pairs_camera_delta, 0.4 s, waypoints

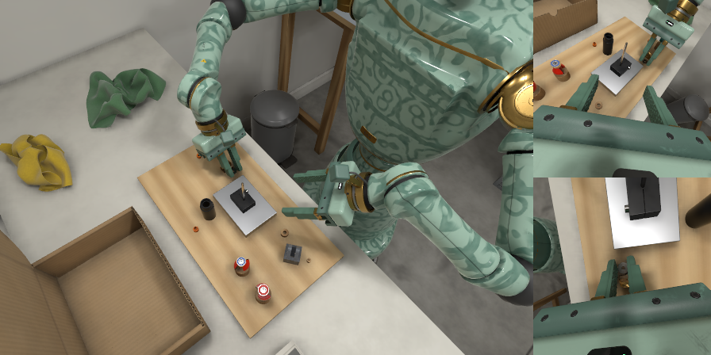R -81 -21 790, 27 73 63, -72 59 -38, 16. L 56 34 635, -79 6 61, 32 -81 49, 70. Base. Camera 697, 2 -52 -85

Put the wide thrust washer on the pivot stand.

R: position x=+28 y=+8 z=-139 rotation rx=-0.5 ry=+12.8 rz=+21.3 grip=-1 | L: position x=+0 y=+0 z=+0
